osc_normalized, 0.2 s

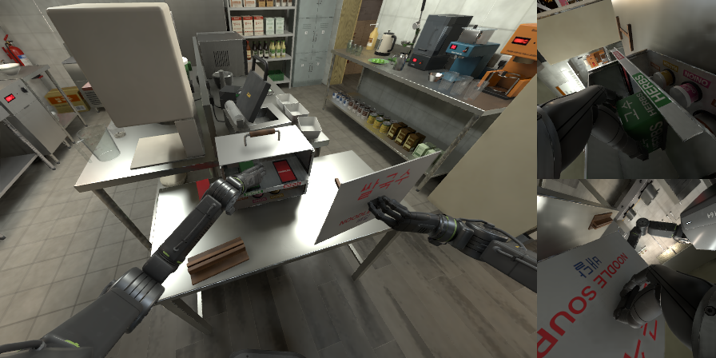R 479 -285 262, 87 49 3, -49 87 0, 35, tips 12 19 104, 18 52 104, 1 82 105, -11 58 102, -23 60 92. L 658 101 178, 86 27 -43, -31 95 0, 78, tips 12 6 104, 18 -84 105, 3 -84 106, -11 -84 103, -23 -83 88. Base. Camera 136 2 671, 72 4 -70, 5 -100 0

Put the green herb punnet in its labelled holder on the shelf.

[0.000, 0.000, 0.000, 0.000, 0.000, 0.000, 0.52, 0.000, 0.000, 0.000, 0.000, 0.000, 0.000, 0.000, 0.000, 0.000, 0.000, 0.000, 0.000, 0.000, 0.000, 0.000, -0.042, -0.015, 0.032, 0.000, 0.000, 0.000, -0.92, 0.000, 0.000, 0.000, 0.000, 0.000, 0.000, 0.000, 0.000, 0.000, 0.000, 0.000, 0.000, 0.000, 0.000, 0.000, 0.000, 0.000, 0.000]
